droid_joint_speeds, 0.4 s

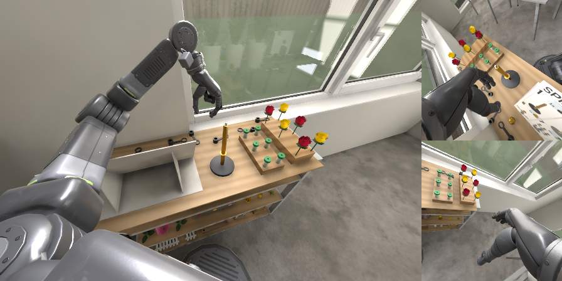R joints -15 90 62 122 95 -98 32, 313 -395 389, 0 0 -100, 100 0 0, 96, tips 15 -12 123, 21 106 124, 4 106 125, -13 107 122, -28 104 102. L joints 84 37 -54 86 93 -103 -19, 474 184 301, -15 22 -96, -35 90 26, 40, tips 15 -20 124, 24 -75 125, 7 -74 125, -10 -40 66, -21 -39 60. Torso joints 374. Base. Head 18 45. Camera 69 24 589, 67 22 -71, 32 -95 0

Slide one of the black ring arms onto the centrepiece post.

[0.00, -0.01, 0.00, 0.01, -0.01, 0.00, 0.00, 0.00, 0.000, 0.000, 0.000, 0.000, 0.000, 0.000, 0.000, 0.000, 0.000, 0.000, 0.000, 0.000, 0.000, 0.000, 0.000, 0.06, 0.27, -0.34, -0.12, 0.35, -0.09, -0.90, 0.59, 0.000, 0.002, 0.000, 0.000, 0.000, 0.000, 0.000, 0.000, 0.000, 0.000, 0.000, 0.000, 0.000, 0.000, 0.000, 0.004, 0.000, 0.000, 0.000, 0.00, 0.00]
